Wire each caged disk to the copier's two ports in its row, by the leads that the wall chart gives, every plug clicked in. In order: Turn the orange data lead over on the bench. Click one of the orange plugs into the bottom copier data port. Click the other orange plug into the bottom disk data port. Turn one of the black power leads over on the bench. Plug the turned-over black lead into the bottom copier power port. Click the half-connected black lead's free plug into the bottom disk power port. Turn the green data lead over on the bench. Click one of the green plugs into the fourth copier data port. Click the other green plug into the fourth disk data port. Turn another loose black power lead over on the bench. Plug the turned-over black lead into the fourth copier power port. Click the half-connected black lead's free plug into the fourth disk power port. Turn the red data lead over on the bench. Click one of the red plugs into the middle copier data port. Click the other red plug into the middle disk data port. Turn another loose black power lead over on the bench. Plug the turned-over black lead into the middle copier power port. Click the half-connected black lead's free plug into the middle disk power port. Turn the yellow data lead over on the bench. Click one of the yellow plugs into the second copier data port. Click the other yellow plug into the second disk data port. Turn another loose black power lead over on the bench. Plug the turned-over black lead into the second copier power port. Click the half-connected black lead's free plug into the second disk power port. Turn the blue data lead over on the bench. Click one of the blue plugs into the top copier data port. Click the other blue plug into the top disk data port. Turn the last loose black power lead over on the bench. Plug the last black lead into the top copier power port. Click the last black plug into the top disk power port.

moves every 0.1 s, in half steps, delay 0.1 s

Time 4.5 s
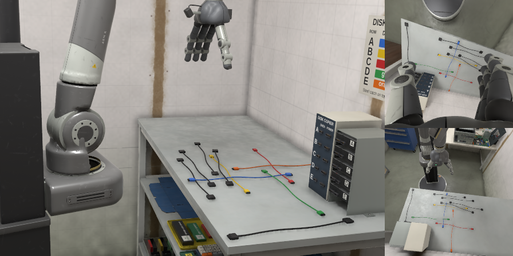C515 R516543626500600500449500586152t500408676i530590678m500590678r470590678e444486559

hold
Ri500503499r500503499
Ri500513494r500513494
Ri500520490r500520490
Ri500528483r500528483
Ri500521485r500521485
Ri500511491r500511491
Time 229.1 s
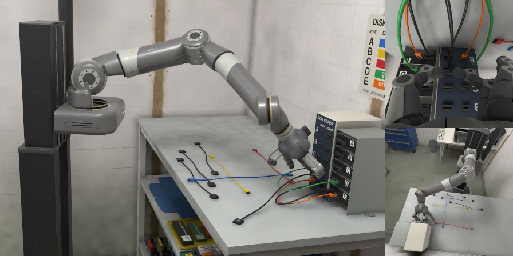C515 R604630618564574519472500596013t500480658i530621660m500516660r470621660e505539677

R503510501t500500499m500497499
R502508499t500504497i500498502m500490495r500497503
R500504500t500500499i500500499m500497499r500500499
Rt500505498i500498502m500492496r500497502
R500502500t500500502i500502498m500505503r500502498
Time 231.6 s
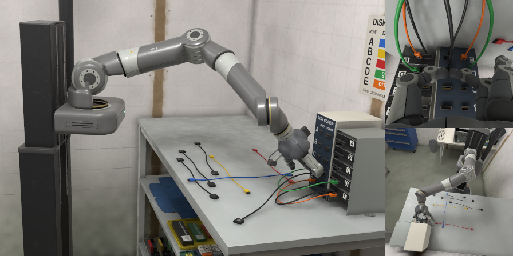C515 R604629618565574519472500596002t500486656i530612667m500511658r470609668e505538677

R497496497t500492500i500509492m500508501
Rt500496500i500506494
hold
R501500504
R499498503i500503497
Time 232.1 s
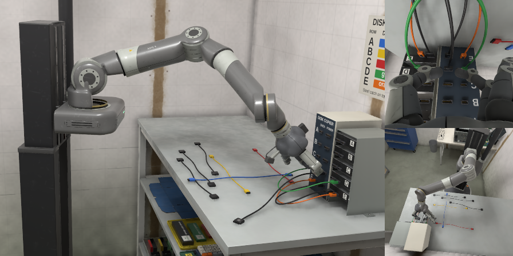C515 R602627617564574519472500596026t500474658i530620661m500523660r470624657e505537678

R493490499i500503497
R484482493499498503500i500503497
R470472484498496512500i500503497
R455468475495492519500i500503497
R444472462490486530500
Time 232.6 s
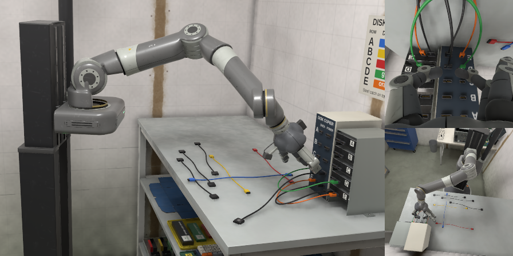C515 R597623615560578519470500595026t500474658i530617664m500524660r470624657e503532677

R436484453490480539500
R434494445486478545500e509516458
R434504443483478548500i500506495
R433510445481478549500
R434514445480478547500
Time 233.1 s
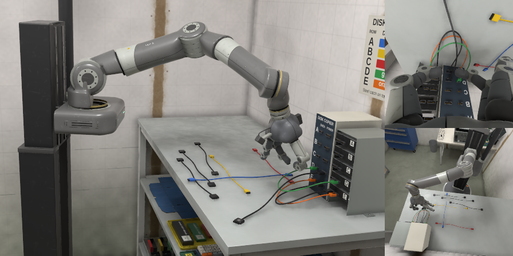C515 R579621601523596515453498588026t500474658i530617664m500524660r470624657e504535667

R434520445478478548500i500505496
R437524446478476546500i500505496
R441526450475476545500i500505496
R442528452472478542500i500504496
R446532457469478541500
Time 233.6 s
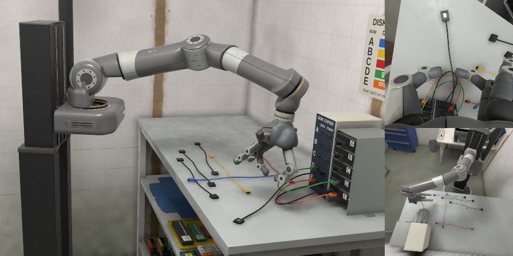C515 R560626586481598494437493577026t500474658i530622659m500524660r470624657e508547663

R450534462469478541500
R453536465470478538500
R459540467470480534500
R464542474476486525500
R469540478483490518500
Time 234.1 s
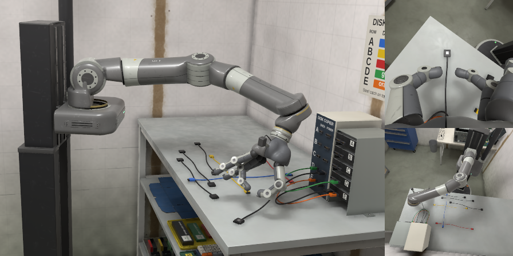C515 R548635576457583465426490567026t500474658i530624657m500524660r470624657e510560670

R478532483489492511500
R487522490494496507500
R495510498
R497504499498500501500
hold
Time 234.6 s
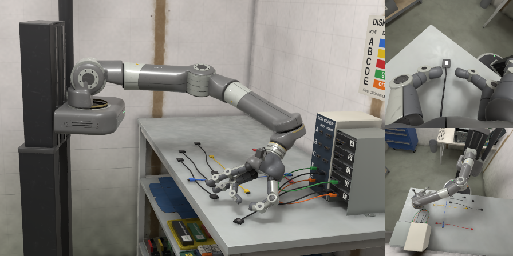C515 R543642572451575455424488564026t500474658i530624657m500524660r470624657e510568673

hold
hold
hold
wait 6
Re494588513
Re489622515
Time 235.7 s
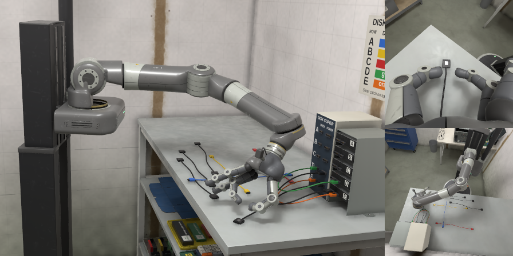C515 R542642572451575455424489564026t500474658i530624657m500524660r470624657e510573674

Re488598507
Re493544499
hold
hold
hold
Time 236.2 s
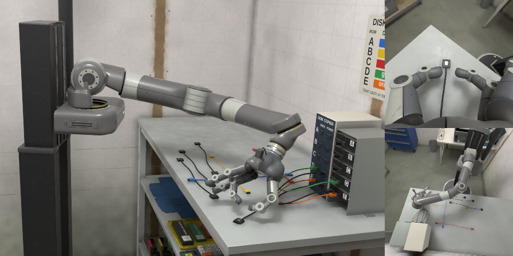C515 R543642572451575455424489564026t500474658i530624657m500524660r470624657e508587675

hold
R499506496
R494512491502500499500
R490520487503498501500
R488526487503498501500
R493528492
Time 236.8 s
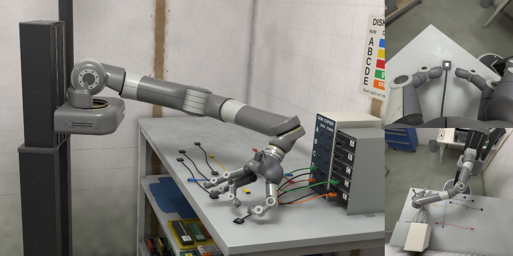C515 R541645570451575456423487563026t500474658i530624657m500524660r470624657e508588673

R496524495
R499518498
R500512500
R500506500
hold
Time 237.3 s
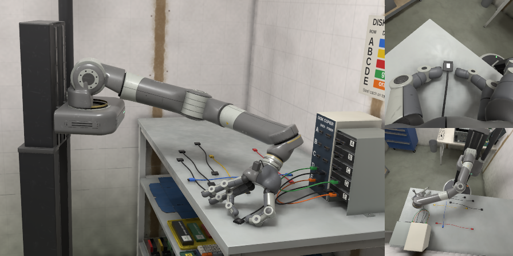C515 R541650569451575456423487563026t500474658i530624657m500524660r470624657e507590672

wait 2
Rt500504500m500496500
Rm500495500
hold
Rt500503500m500495500
Rm500495500
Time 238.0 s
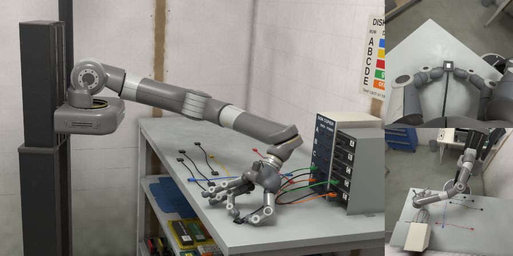C515 R541650569452575456423488563018t500478657i530624657m500519660r470624657e507591672

Rt500499500m500499500
Rt500501499i500498502m500495497r500498501
Rt500504498i500494505m500490494r500493505
Rt500507497i500493506m500486492r500493506
Ri500492506r500492506
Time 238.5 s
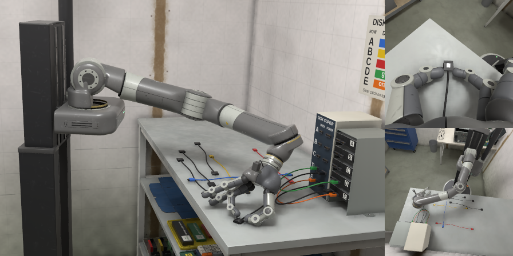C515 R541650569451575456423487563017t500478657i530621660m500518660r470620660e507591672

Rt500509496i500492506m500485492r500492506
Ri500492506r500492506
Ri500492505r500492506
R500502500500500500500i500492505
R500494500i500492505r500492505
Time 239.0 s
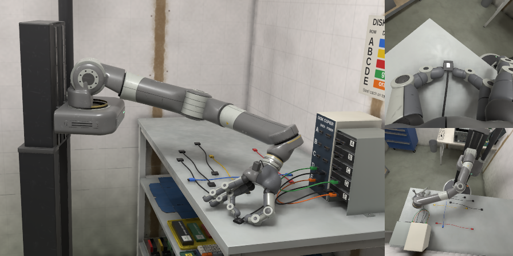C515 R541650570451575456423487563016t500478658i530609669m500517660r470617663e507590672

R502484499i500492505r500492505
R508470499497494499500i500492504m500486493r500492505
R513458501499486498500t500508496i500494503m500488494r500492505
R519450503500474500500t500506497i500495502m500492496r500492505
R523448504498464501500t500505498i500495502m500494497r500492505e496488555
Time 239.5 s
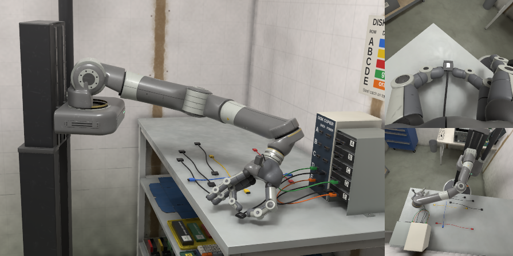C515 R542644569454576454420487559016t500477658i530598675m500517660r470606670e508587674

R527450502497456499500i500497501m500493497r500491504
R531450502499448498500t500506497m500491496
R535452505499446498500t500507496m500490495r500496502
R537456507499446498500t500508496m500488494
R541458510497446499500m500487493
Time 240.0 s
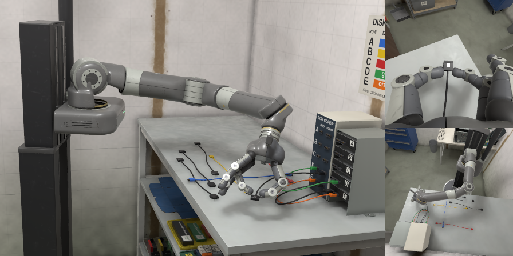C515 R552629570482576437402488514016t500478658i530594676m500517660r470595676e506578694

R544462512500448500500t500510495m500486492e489460543
R546468518500448500500
R549472521499446498500m500485492
R548476524501446497500
R549480525501446497500e492432512
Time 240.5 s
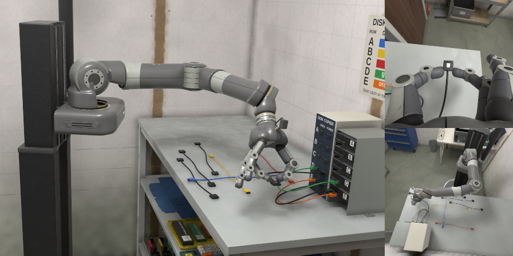C515 R566620575515576436408488464016t500478658i530594676m500517660r470595676e503563703

R550488527501446497500e491430504
R551494531501446497500e494426490
R550498532502446499500
R548502533502446499500
R546506533502446499500
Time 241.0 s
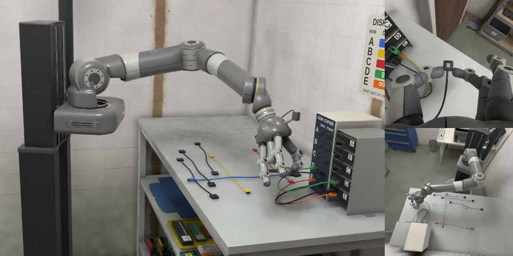C515 R579618582542576450434489426016t500478658i530594676m500517660r470595676e502548701

R545508536504446499500e503466460
R543512537504446499500
R541516537504446499500
R538518534504446499500
R532522532504446499500
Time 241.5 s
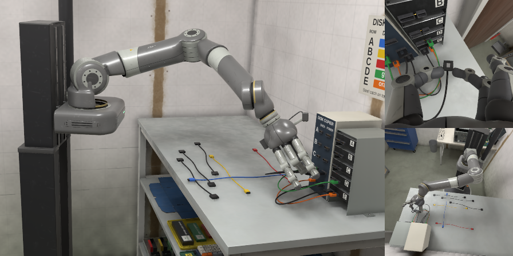C515 R592621593562576481483489402016t500478658i530594676m500517660r470595676e503538687

R531522528504450499500e512508439
R532522526504456499500
R535522523502466499500
R535520518502478499500
R533516517503488501500
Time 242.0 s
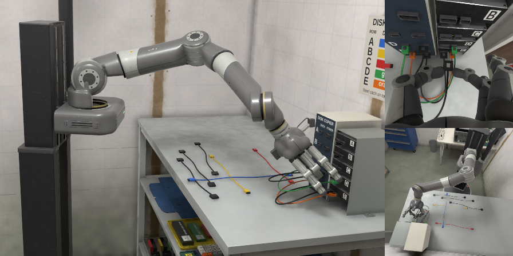C515 R601627601565576507523490403016t500478658i530594676m500517660r470595676e506542674

R529512512
R520508507t500508496m500489495r500499500
R513504506t500505497i500499501m500493497
R508500503
R503500501
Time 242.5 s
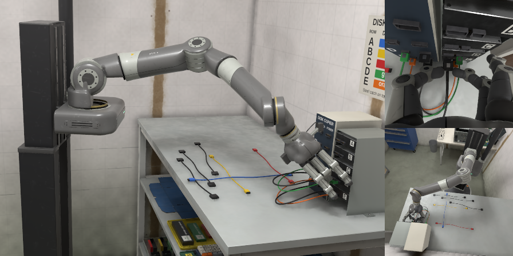C515 R607629604564576510526491404016t500478658i530594676m500517661r470594677e507546672

hold
hold
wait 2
R503500501
R504498500502502499500
R504498500
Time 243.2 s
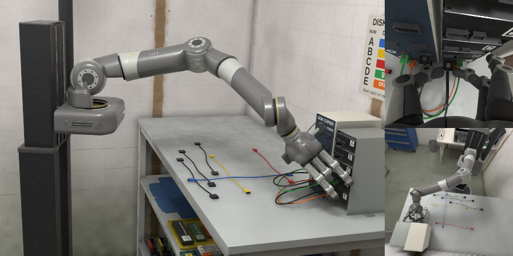C515 R608629604564576510525492404016t500478658i530594677m500517661r470594676e507546672

R504500500t500505498i500501499m500492496r500501500
R504500500
R503500501503500501500
hold
R499500498500500500500
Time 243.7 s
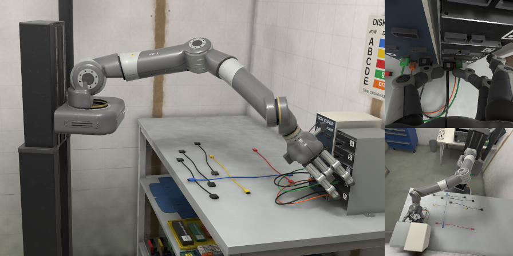C515 R609629604564576511525493403016t500478658i530594676m500517661r470595676e507546671

hold
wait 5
R501498502
R503498503
R503500503498498501500
R504500500
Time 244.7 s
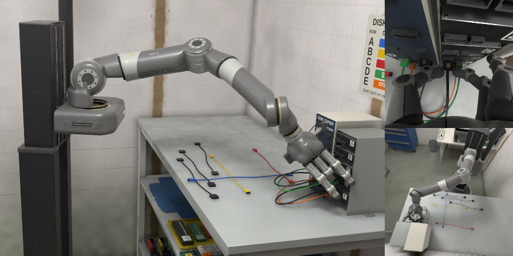C515 R609629604564576511526492404016t500478658i530595676m500517661r470595676e507546671

R504500500501500502500
R505500502
R505500502500500500500
Rm500491496
Rt500506497m500490495
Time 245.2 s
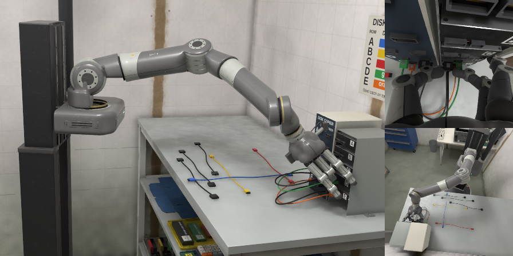C515 R610629604563577511526492404016t500478658i530595676m500517660r470595676e508547670

Rt500507496m500488494
Rt500508496m500487494
R503500501t500509495m500486493
Rt500510495m500484492
Rt500508496m500488494
Rt500503499m500496498
Rt500499500m500501500
Rt500498500m500502500
hold
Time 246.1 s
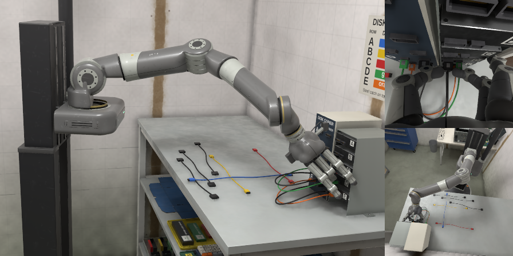C515 R611629604563577511526492404016t500478659i530595676m500517660r470595676e508547670

Rt500499500
Rm500502501
R496502500491498495500e500504522
R488502498481496490500m500502501
R485502500477496490500
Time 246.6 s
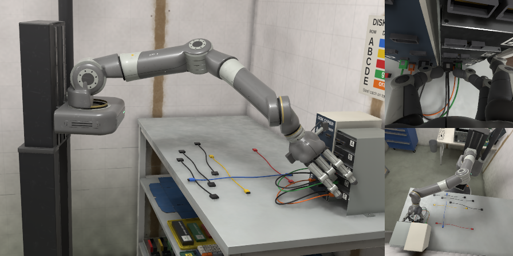C515 R610629604565575508526487404020t500476658i530596676m500519661r470595676e507547675

R486502497479498491500t500505499i500529482m500495499r500530480
R490504497487498494500t500506499
R497506497
R499508498t500501500m500499500
R500510500t500502499i500499500m500494497r500500501
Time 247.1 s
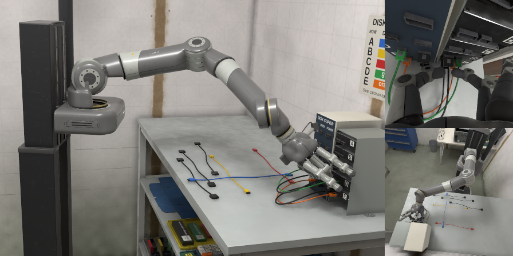C515 R608630603569572501527475407010t500482657i530623658m500515660r470623658e507546679

R500508500t500502500i500501499m500499500r500501500
Rt500503498i500499501m500494497r500498502
R499502498t500506497i500495504m500491496r500494505
R502502499i500492506r500491508
R505502502t500503499i500492506m500496499r500492506
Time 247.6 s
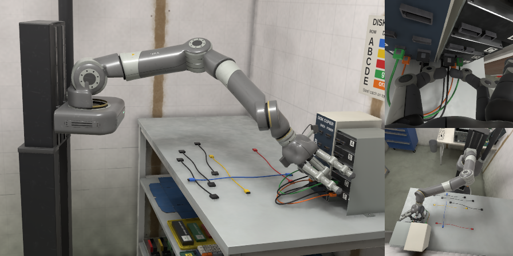C515 R608631603569572501527475407001t500485656i530622659m500509657r470620661e507547679

R510500504t500502500i500492506m500498500r500494505
R513500506t500501501i500492505m500499501
R515500505i500492505m500500501
R516500507t500500501i500494504r500502498
R518500508i500499501m500501502r500506496
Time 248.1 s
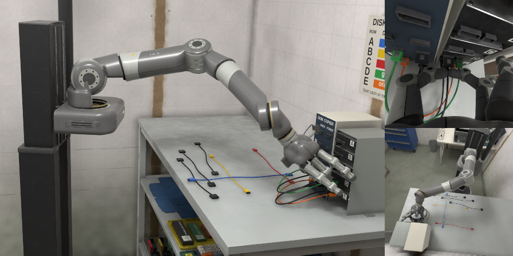C515 R609631603569572500527474407000t500486656i530608669m500508657r470609669e507548678

R521500509i500504498r500508494
R524500512i500507496m500502502r500509493
R526500511t500499502i500508495r500508494
R529500512i500506495
Ri500505496r500506495
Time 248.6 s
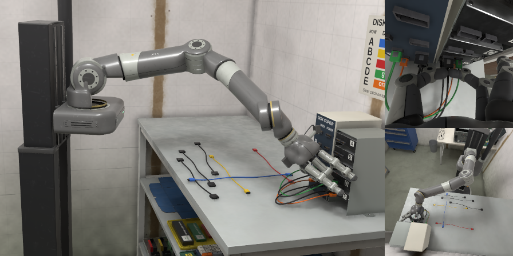C515 R610632603569573500527474407000t500485655i530614665m500509658r470616664e507548678

Ri500505497r500505496
R522498511i500504497
R515498509r500503497
R505496507i500501499r500502498
R495492504i500502499m500502502
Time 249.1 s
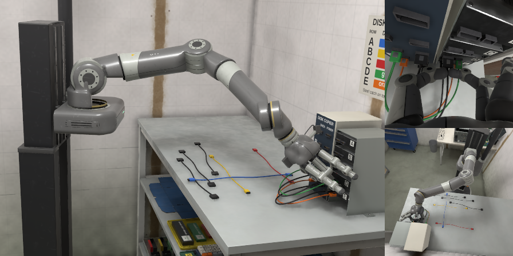C515 R610632603569572500527474407000t500485655i530620661m500509658r470621660e507547678

R487488501t500497502i500502498m500505502
R481484497t500492502i500503498m500509501r500502498
R485484495t500490501i500503497m500512501r500502498
R490486496m500510500
Rt500495500
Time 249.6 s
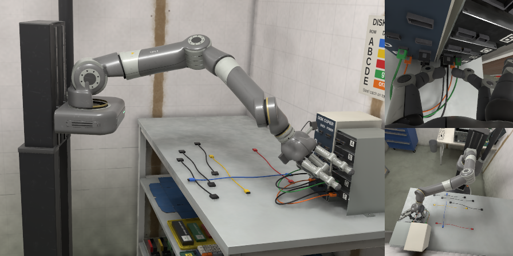C515 R606628603569572500527474407018t500478658i530624658m500520660r470624657e506543679

R499498498
R500500500
hold
hold
R494490500t500504500m500496500
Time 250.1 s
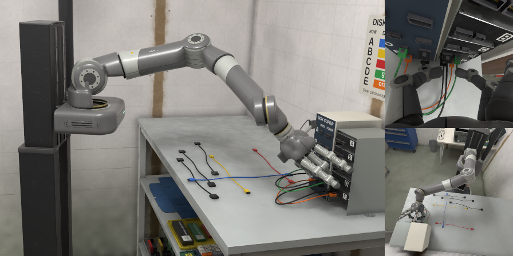C515 R606627603569572500527475407026t500475658i530624657m500524660r470624657e506543679

R485480500t500506498i500498502m500492497r500498502e496488510
R469470504t500504500i500501500m500497500r500501500e489476522
R458464515t500505498i500498502m500492497r500498502
R445466529500500500500t500510495i500493505m500485492r500494505
R434474544t500500499i500499500m500497500r500499500
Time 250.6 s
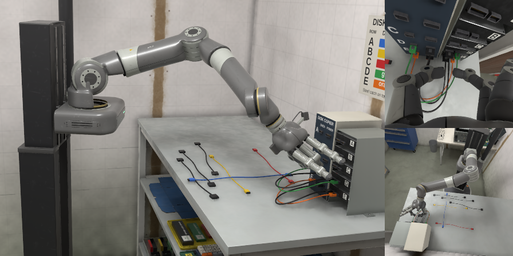C515 R596620606570572500527474407007t500482656i530620661m500512656r470620661e502534686

R429486559t500497502i500505496m500507504r500505496
R429496570i500510491r500509492e462462567
R435502578e459470570
R439506583500498504500i500505496r500504496e456470567
R443510588499494509500i500504496e455472564
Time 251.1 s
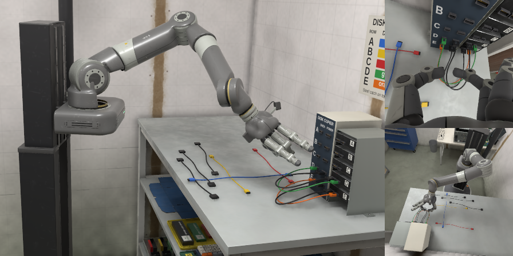C515 R577618625569572500527474407016t500479657i530623659m500519660r470623658e491523704

R448510590497488514500i500502498e452472558
R456510593495482519500r500504496e452472552
R461510596493476525500e453476545
R469510599489472530500e455482544
R476510600486470534500e458492545
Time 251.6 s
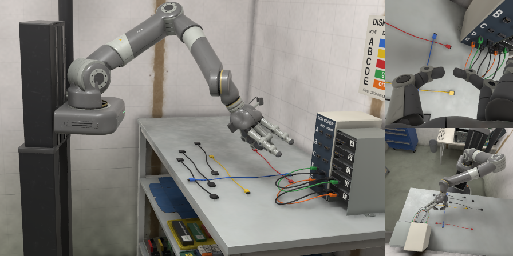C515 R565621651554584506548475416017t500479658i530625657m500519660r470622659e478517719

R487510602483470533500r500504496e464506549
R495510605480470532500e467520552
R502510607480470530500e473532552
R510510606477470529500e479542549
R519510605474470528500e486548545
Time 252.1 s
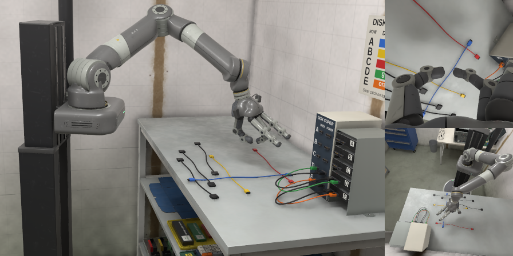C515 R563624680527596500575479438017t500479658i530625657m500519660r470622659e469523733

R524510607474470526500e492554540
R529512603472470522500e499560535
R533514599471470518500e505564528
R535516596472470516500e510564520
R530516591471470514500e513568516
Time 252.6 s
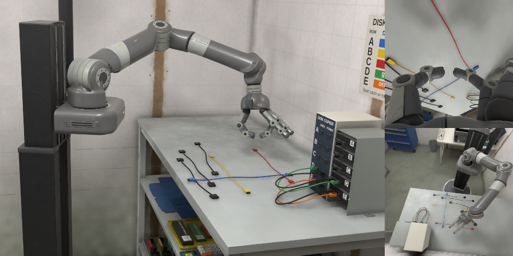C515 R571627707510597478593483467017t500479658i530625657m500519660r470622659e469540742

R524520587468470513500
R520524582468470511500
R514528578466470507500
R507530575467470505500
R500532569469470504500
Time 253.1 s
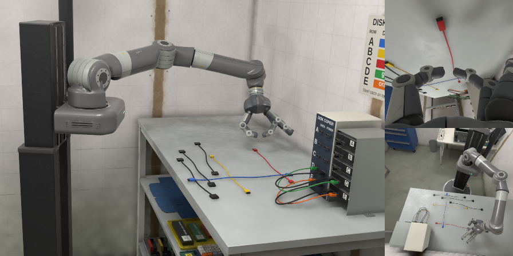C515 R575634729512586451599487500017t500479658i530625657m500519660r470622659e471559745

R497534562472474500500
R493532552478480500500
R492528544485486500500
R495520530
R497514519497498499500
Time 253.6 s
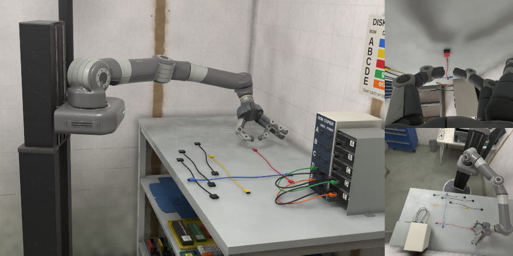C515 R574642743521576438598489519017t500479658i530625657m500519660r470622659e471571746

hold
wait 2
R500500500
hold
hold
Re506488498
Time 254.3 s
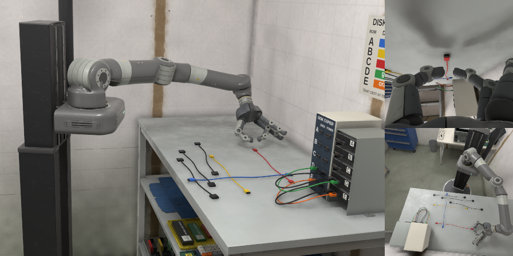C515 R574642744521576438597489519017t500479658i530625657m500519660r470622659e471572746

Re510478492
hold
hold
Re516462487
hold
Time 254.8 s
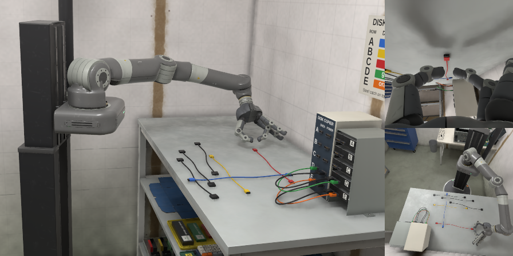C515 R574642744521576438598489519017t500479658i530625657m500519660r470622659e472570745

Re516466487
Re514474488
Re511480489
hold
R500500500
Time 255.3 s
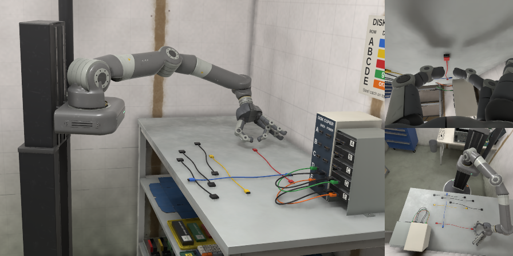C515 R574642744521576438597489519017t500479658i530625657m500519660r470622659e476561741

hold
hold
hold
R500508496500498500500
R500520494
R500528494500498500500
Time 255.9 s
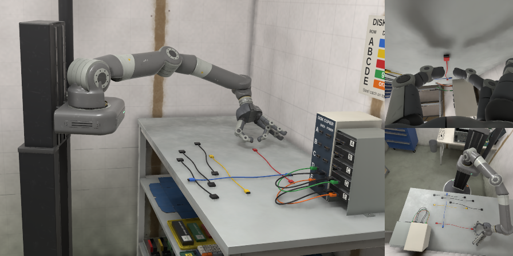C515 R574643744521576438597489520017t500479658i530625657m500519660r470622659e476562742

R500532494
R500526496502498499500
R500516500
R498508501
hold
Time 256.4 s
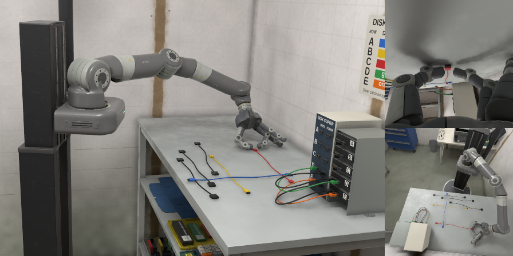C515 R574650743522576439597488521017t500479658i530625657m500519660r470622659e476564742

R500500500
hold
Rt500505500m500495500r500503497
hold
Rm500495500
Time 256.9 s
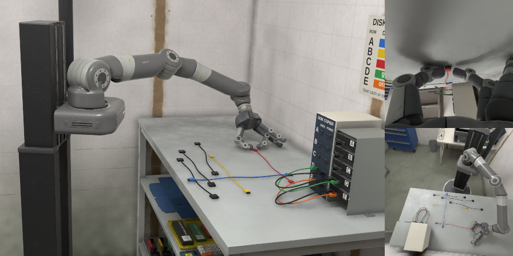C515 R574650743522576439597488521011t500482658i530625657m500516660r470621660e476564742

Rt500504500m500495500r500503497
Rm500495500
Rt500500499i500499501m500497498r500503497
Rt500501498i500494505m500494496r500500499
Ri500493506r500495504
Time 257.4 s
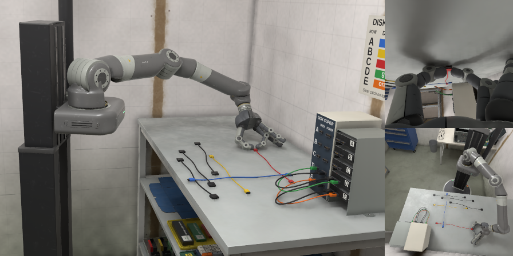C515 R574650743522576439597488521008t500483658i530623658m500514661r470619662e476564742

Rt500504498i500493506m500493496r500493505
Ri500492506m500494497r500494504
Ri500492506r500497502
Ri500492506r500501500
Ri500492506r500502499
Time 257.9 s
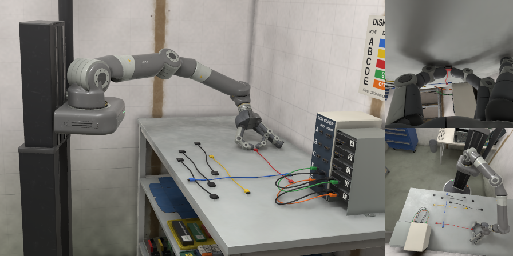C515 R574650743523576439597488521008t500483658i530617663m500513660r470606671e475564742

R499496498499502503500
R499486498501504504500
R500468496506506504500i500492505
R501442493508512503500i500492505
R504420490514520503500i500492505
